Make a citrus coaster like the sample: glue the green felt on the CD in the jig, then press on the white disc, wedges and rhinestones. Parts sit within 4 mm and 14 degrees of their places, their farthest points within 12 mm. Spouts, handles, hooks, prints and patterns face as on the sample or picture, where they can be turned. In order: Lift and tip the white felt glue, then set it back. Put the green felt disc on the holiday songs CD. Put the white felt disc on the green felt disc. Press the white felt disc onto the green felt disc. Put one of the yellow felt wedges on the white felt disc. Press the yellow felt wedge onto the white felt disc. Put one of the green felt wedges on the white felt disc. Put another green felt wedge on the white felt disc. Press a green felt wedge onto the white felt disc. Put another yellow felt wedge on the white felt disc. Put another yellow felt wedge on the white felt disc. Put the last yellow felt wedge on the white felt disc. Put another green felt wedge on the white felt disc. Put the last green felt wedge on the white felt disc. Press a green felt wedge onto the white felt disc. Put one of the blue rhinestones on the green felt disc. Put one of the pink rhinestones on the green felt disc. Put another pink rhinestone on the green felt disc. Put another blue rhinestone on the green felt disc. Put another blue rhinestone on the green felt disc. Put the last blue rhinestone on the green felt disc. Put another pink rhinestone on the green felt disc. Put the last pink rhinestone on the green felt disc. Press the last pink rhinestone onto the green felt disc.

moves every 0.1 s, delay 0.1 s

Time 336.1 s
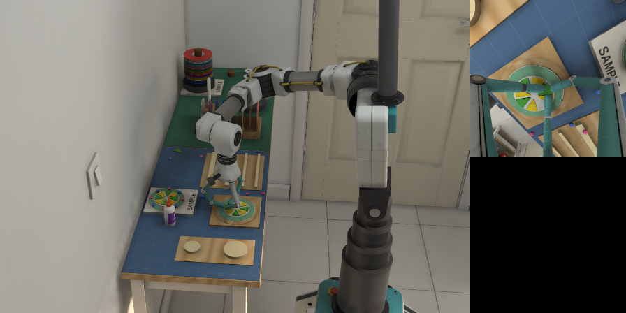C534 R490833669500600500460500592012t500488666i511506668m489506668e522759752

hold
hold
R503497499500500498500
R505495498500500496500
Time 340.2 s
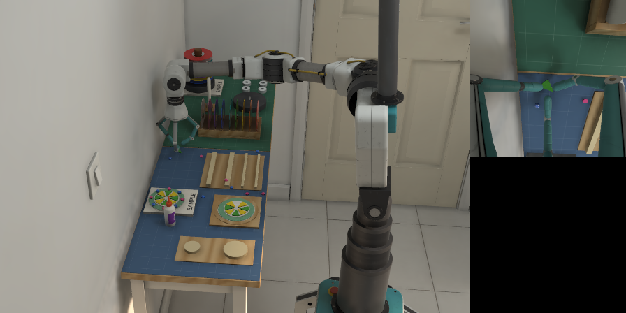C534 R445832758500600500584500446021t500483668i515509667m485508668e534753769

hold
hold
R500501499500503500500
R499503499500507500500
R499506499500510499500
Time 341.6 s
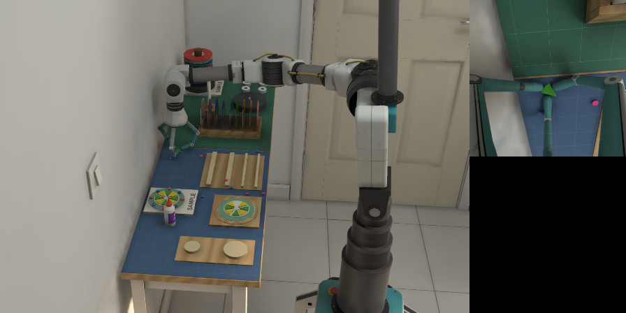C534 R444838758500600500577500436019t500484667i514508667m486508668e533756768

Rt500502499i496498498m504498498
Rt500503498i496497497m505498497
Ri496498497
hold
Ri495498498m505498497
Rt500502499i495497497m506497496
Rt500503499i494497497
R501494499t500503498i493496496m507496495
R501486499
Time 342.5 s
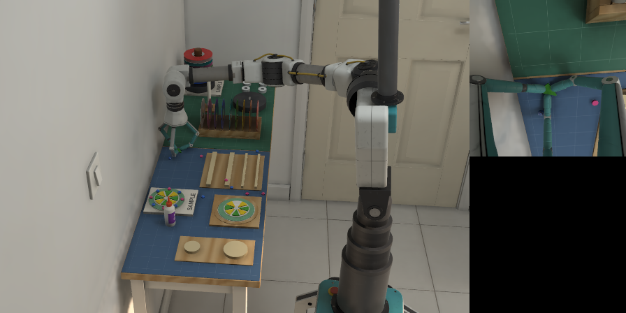C534 R444838758500600500577500436012t500488665i512507667m489506667e533756768

R505477493500502500500t500505497i491496495m509496495
R513472480500506500500t500506497
R522476466500510500500i490495494m510496495
R529486456500513500500t500507496i489495494
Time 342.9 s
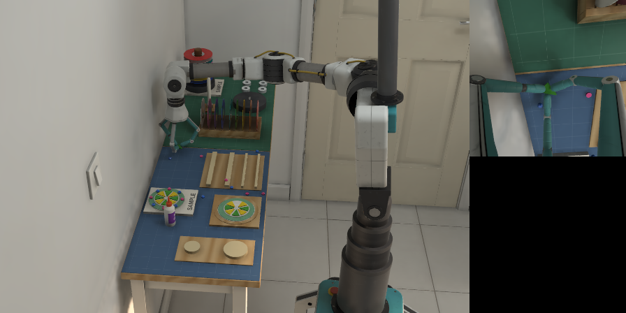C534 R446832756500600500575500434012t500488665i512506667m489505667e535754770

R534494450500515499500t500508496i488494493m511495494
R535499448500515499500t500508495m512494493
R535499447500516499500t500509495i487493492m513494493
R535499447499516499500
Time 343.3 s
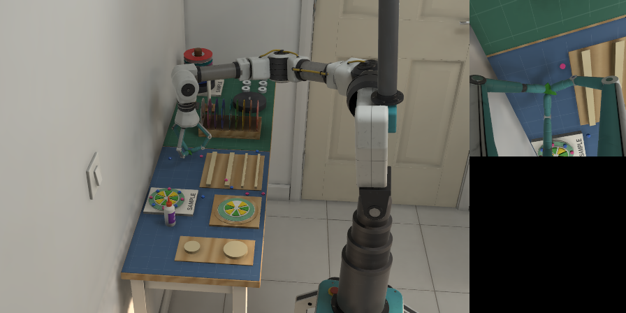C534 R457828739500600500562500422012t500488665i512506667m489505667e539755774

R535499447499516499500t500510494i485492491m514493492
R534499448499516500500
R535499448500516500500t500511493i484491490m515492491
R535499447500516499500
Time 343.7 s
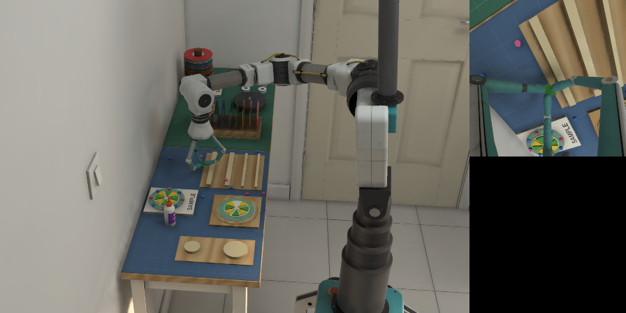C534 R469828720500600500545500411012t500489665i512506667m489506667e540758773

R534499447500515499500t500512492i482491489m517491490e491508489
R534499447499516499500t500513492i482490488
R535499448499516500500i481490488m518491489
R535499448500516500500t500514492i480489487m519490488
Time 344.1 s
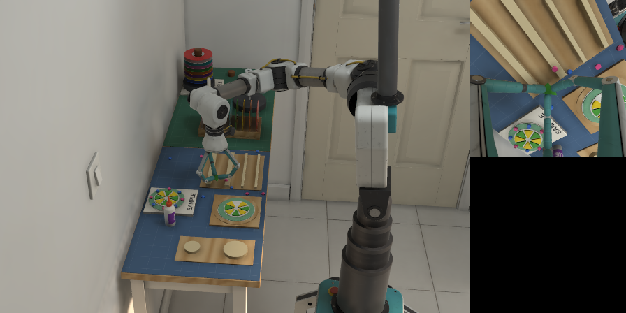C534 R481828700500600500526500404012t500489665i512507667m489506667e537762769

R533500449500515499500
R531499452500514499500
R525501462500511500500
R517505475500508500500
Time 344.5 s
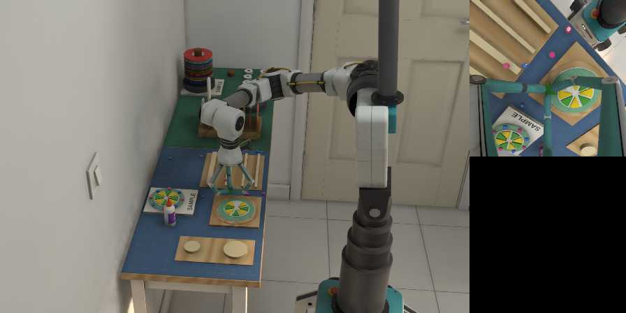C534 R493828682500600500507500400012t500489665i512507667m489506667e531766761

R509506487
R504504495
hold
hold
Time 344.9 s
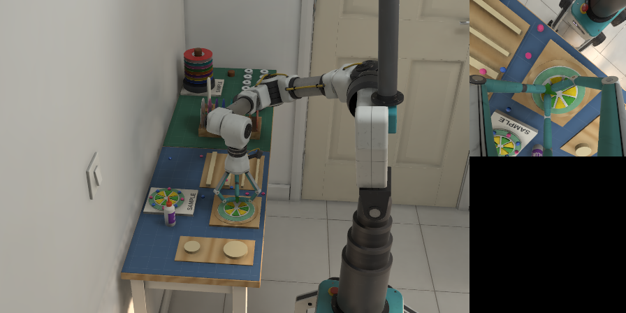C534 R498830675500600500500500400012t500489665i512507667m489506667e530769757

Rt500513492i481489487m518491489
hold
R500501499500501500500
R500503499500503500500
R500505499500504500500
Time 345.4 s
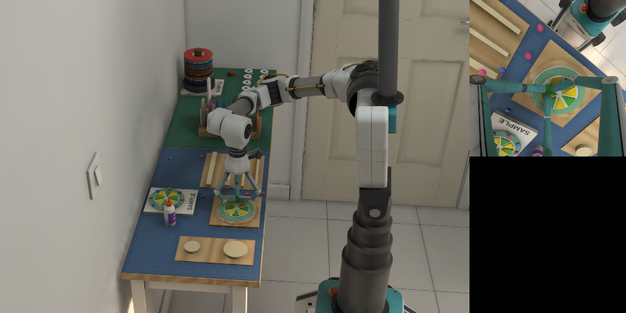C534 R498831675500600500500500400012t500489665i512507667m489506667e530769757

R500507499
R500506499
R500503499500501500500
hold
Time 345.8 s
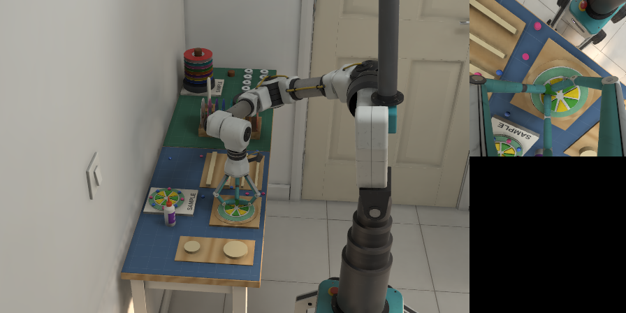C534 R497833675500600500496500400012t500489665i512507667m489506667e530771757

hold
Rt500510494i484491490m514493492
Rt500503498i494497497m505497498
Rt500499500i500500501m500500501
Ri501501500m499501500
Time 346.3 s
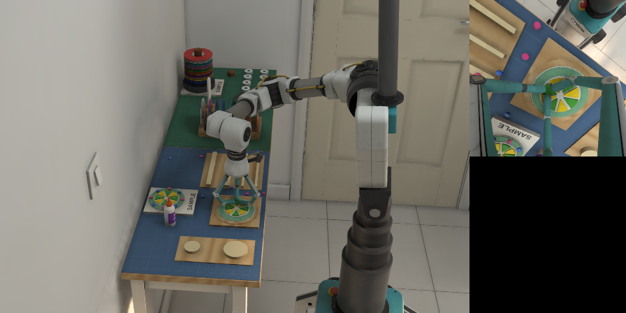C534 R497833675500600500496500400012t500489665i512507667m489506667e531771757

Rt500498500i502501500
hold
R501499499
R501497497498500501500m499500500
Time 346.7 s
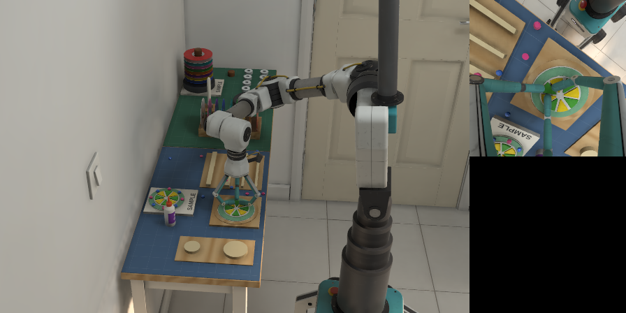C534 R497833675500600500496500400015t500487665i514507667m488507667e531771757

R501495494496500501500t500501500
R501495491493500500500t500500501m498501500
R501497490492500500500t500498502
R501501492494500500500m499501501
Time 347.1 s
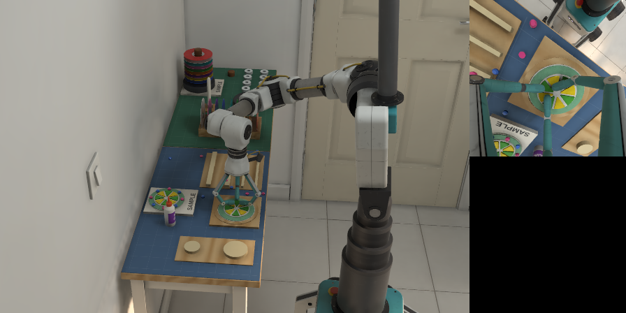C534 R497832673500600494496494400017t500487665i514508667m487507667e532771758

R501504495t500498501
R501504497t500499501
hold
R500497499
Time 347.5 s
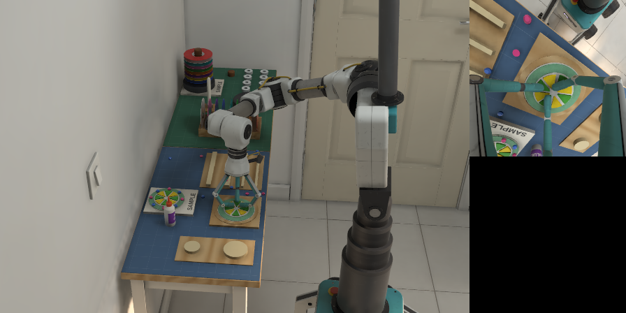C534 R497833671500599490496490401018t500485666i514508667m486508668e533773759

R500493499t500498502
R500493499
R501495499
hold
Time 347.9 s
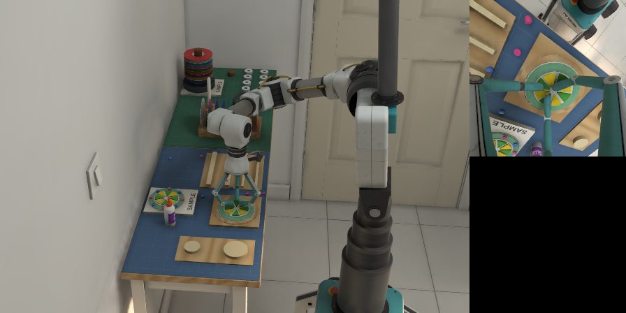C534 R497831671500599490496490401019t500483668i514508667m486508668e533772759

Rt500501500
hold
R501498499
R499493501500498500500
R495489505500494501500
R484490516502482502500
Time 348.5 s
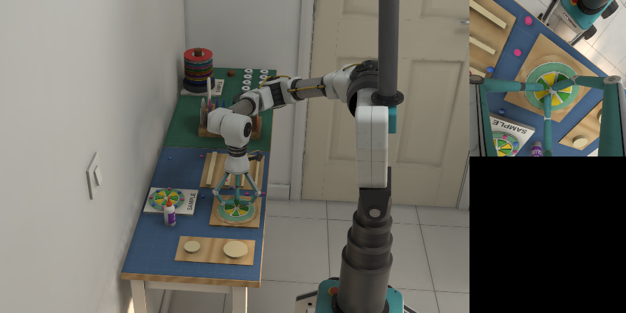C534 R497831671500599490496490401019t500484668i514508667m486508668e533772759

R473495527504471502500
R466498534505463502500
R465500535505461502500
R467502532505463502500
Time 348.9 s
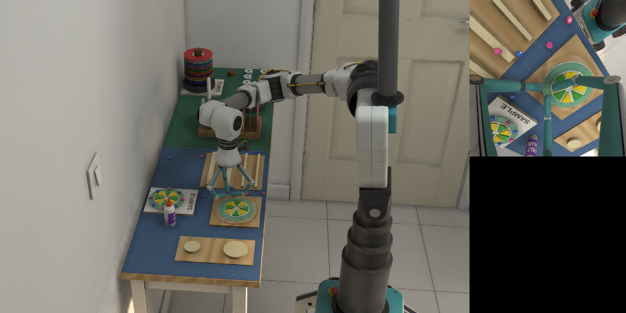C534 R489828680501600493527494404019t500484668i514508667m486508668e532767762

R472504528505469501500
R482508518504479501500
R491510509502489501500
R497507502
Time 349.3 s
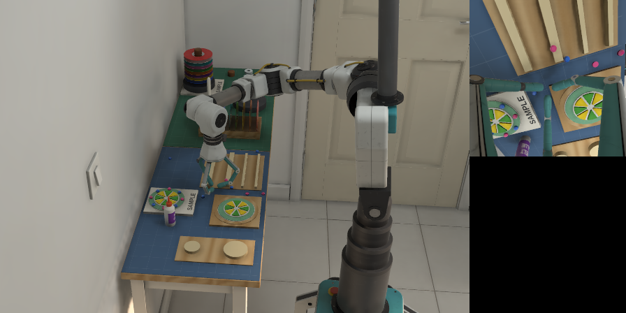C534 R479830691501600499562499422019t500484668i514507667m486508668e531762763

hold
hold
hold
R498491497499504500500
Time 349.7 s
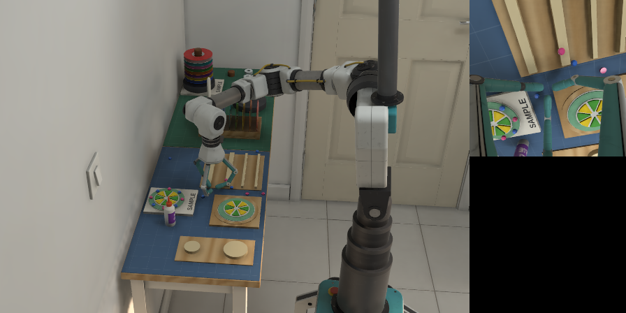C534 R478832692500600500565500424019t500484668i514507667m486508668e531763763

R494485496497510500500
R486487492494520500500
R481497490492527500500
R484507491493523499500
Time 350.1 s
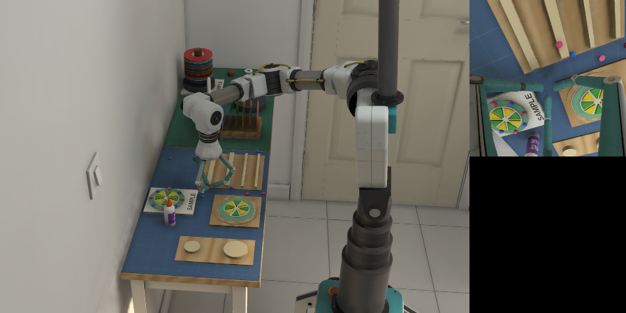C534 R474829690500600495552496415019t500484668i514507667m486508668e531762763

R490511494496515499500
R497509496
hold
hold
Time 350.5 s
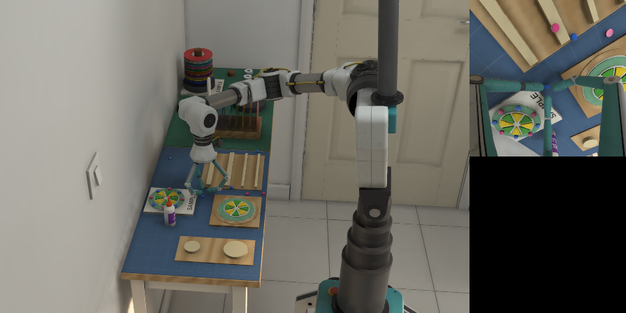C534 R470832688500599490536491407019t500484668i514507667m486508668e531766761

hold
R500505498501499500500
R499511498502498500500
R500513497
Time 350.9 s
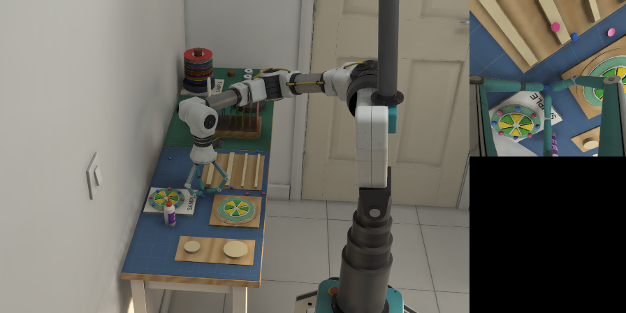C534 R470834688500600490536491407019t500484668i514507667m486508668e531766761

R500510498
R501506499
hold
Rt500499500
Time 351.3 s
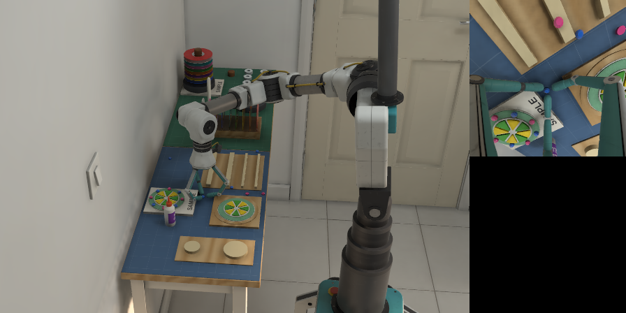C534 R470837688500600491537492408019t500485668i514507667m486508668e531767759

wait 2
Rt500505501i496498501m504498500
hold
Rt500505500i496498500m504497500
Rt500505500i495498500m504497500
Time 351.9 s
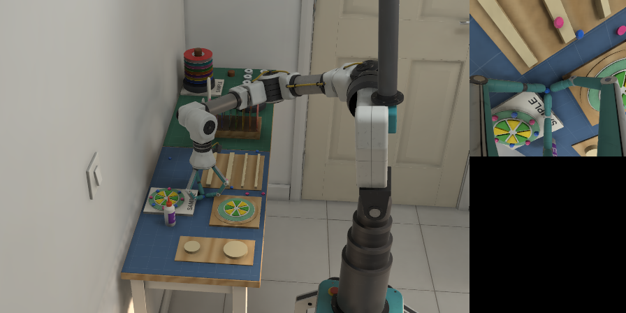C534 R470837688500600491537492408010t500489668i511506668m490506668e531767759

Rt500505500i495498500m504497500
Rt500499500i496498500m500501500
Rt500504497i495497496m505497496
Ri495497496m506497496
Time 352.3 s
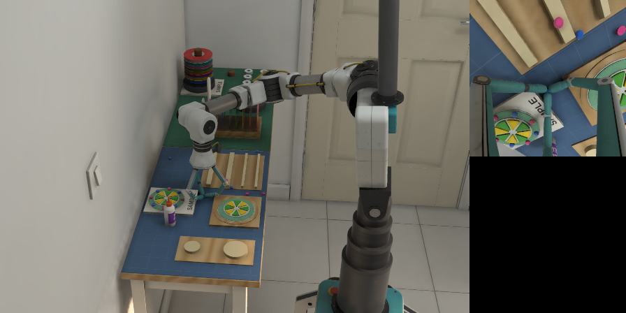C534 R470837688500600491537492408006t500491668i508505668m491505668e531767759

hold
Rt500503499
hold
Rt500504499i494497497m507496497
hold
Rt500504498m507496496
R501495499i493496495m508496495
R501487499t500505497i492496495m509495495
R502478498501493500500
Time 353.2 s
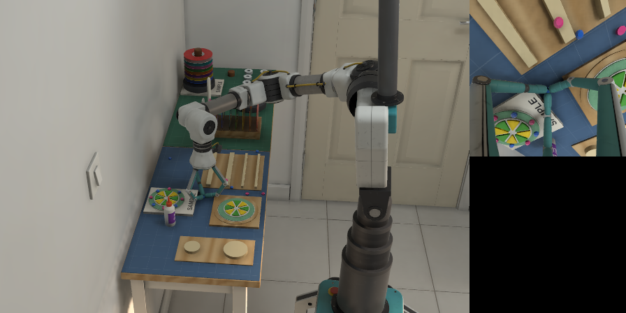C534 R470837688500600491537492408005t500492667i508505668m491505668e531767759

R505474497501481501500t500506497i491495494m510495494
R509478495501469502500t500507496i490495493m511494493
R511487494501462503500
R512495493501458503500t500508495i488494492m512493492
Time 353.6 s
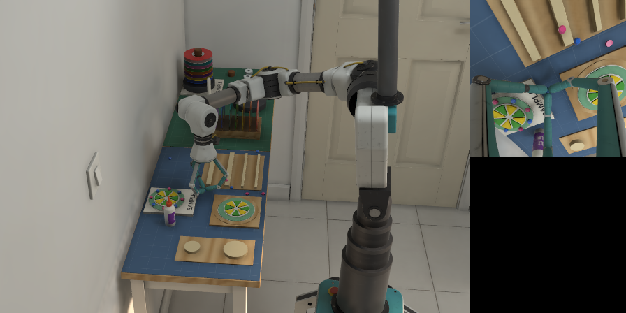C534 R471829687500600492555493417005t500492667i508505667m491505668e529763760

R512498493501457503500m513493492
R512499493501457502500t500509495i487493492m514492491e498492502
R512499493501457502500t500510494i486493491m515492490
R512499493501457502500i486492490
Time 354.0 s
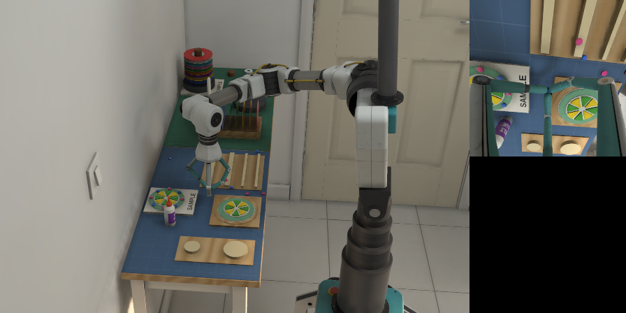C534 R476828685500600494590497457005t500492667i508505667m491505668e529761761

R512499493501457502500t500511493i485492489m516491489
R513499493501457502500i484491489m517491488
R512499493502457502500t500512493m518490488
R512499493502456502500i483491488
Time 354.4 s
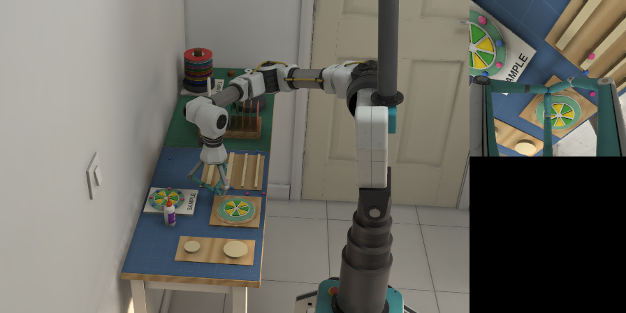C534 R480828683501600495599500510005t500492666i508505667m491505667e528759761

R512499493502456502500t500513492i482490488m519490487
R512499493501457501500i481490487m520489486
R512500493501457501500t500514491i481489486
R511500493501459500500i480489486m521488485
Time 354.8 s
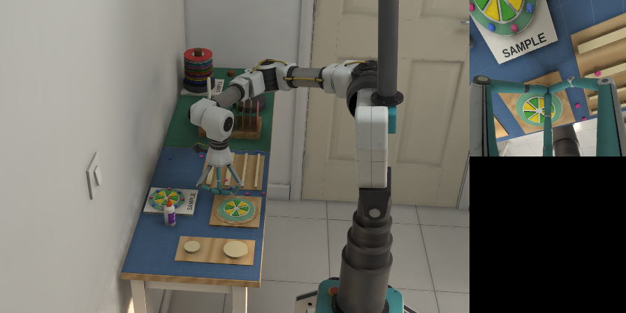C534 R484828681500600498579501561005t500493666i508505667m491505667e527757760

R511501493501461500500
R509505494501469500500t500516490i479488485m522488484
R506510496501480500500i478488484m523487483
R503512497500490500500t500513492i481490487m520489486
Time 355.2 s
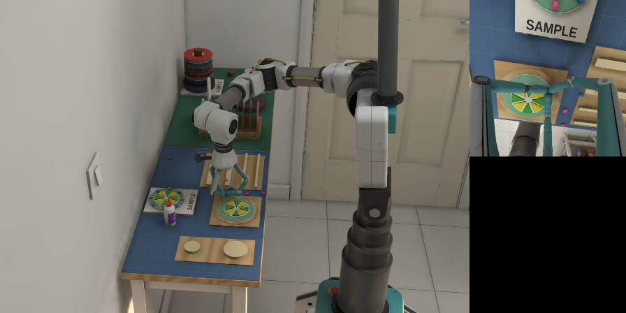C534 R488829679501600499541500591005t500493666i508505667m491505667e526756759

R502512499500496500500
R501508499
R501504499
hold
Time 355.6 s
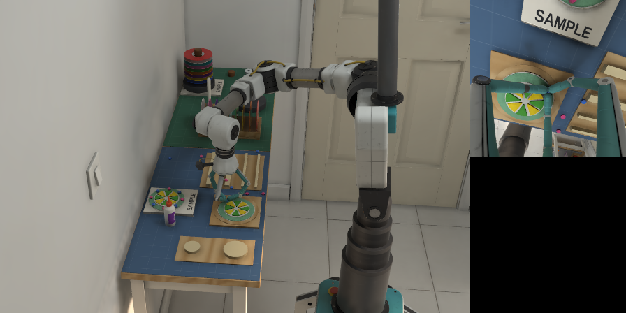C534 R489834678501600500533500595005t500493666i508505667m491505667e526757759

Rt500514491i479489485m522488484
Rt500516489i477488483m524487482
R501500499t500518488i475487481m526486480
Rt500510494i486493491m514492491
Rt500500501i499500500m501500500
Rt500499500i501500500m499500500
Rt500498500i501501500m499501500
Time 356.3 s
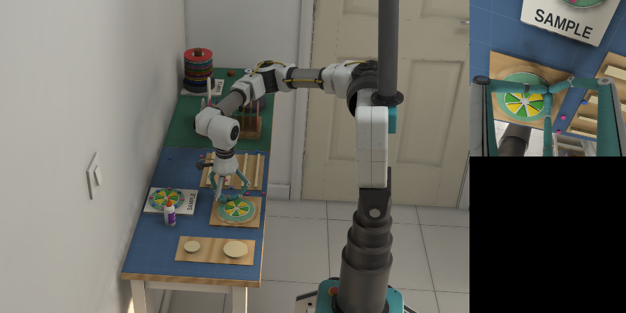C534 R488834678501600499533500595005t500493666i508505667m491505667e526757759

Rt500498500i502501500m498501500
hold
R501496499t500499500m500500501
R501491499m501500500
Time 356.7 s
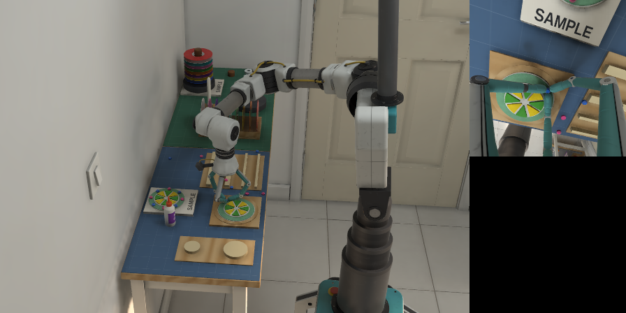C534 R489834678501600500533500594009t500491666i510506667m489506667e526758759

R502489497498500498500t500499500
R505493494494500495500
R505499493493500494500t500499501
R504505495
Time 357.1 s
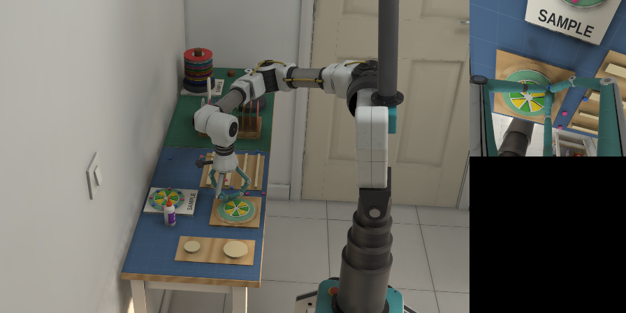C534 R490832677504600495533503594010t500489667i510506667m490506668e526757759

R502506497498500498500
hold
R501498499
R501494499i501500502
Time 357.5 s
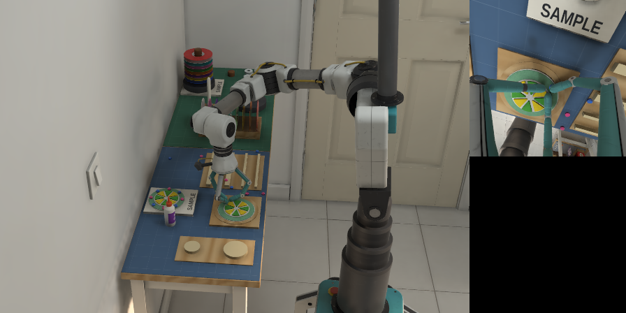C534 R490833676507599492533505594010t500489667i509506666m490506668e527759760

R501492499
R501493499
hold
hold
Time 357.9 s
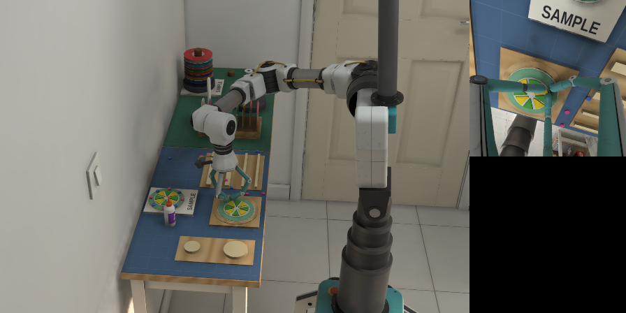C534 R491831676507599492533505594011t500489667i511506668m490506668e527758760

hold
R500493502t500495500i503502500m496502500
R500488508501502500500
R499488523502506501500
R499493539503510502500m499500500
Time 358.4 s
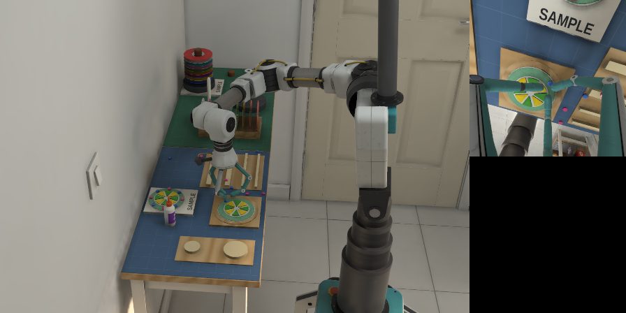C534 R490829678507599493534505594018t500484667i513508668m487508668e527757761

R498496550504512503500
R498496553504512503500
R498496549504512503500
R498497542504510502500
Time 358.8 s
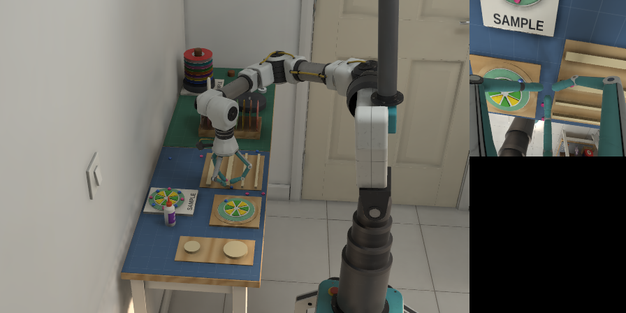C534 R489827696503600496548502588019t500484667i513508668m486508668e536754771

R499502528503507502500
R499505516502504501500
R500505506
R500502501
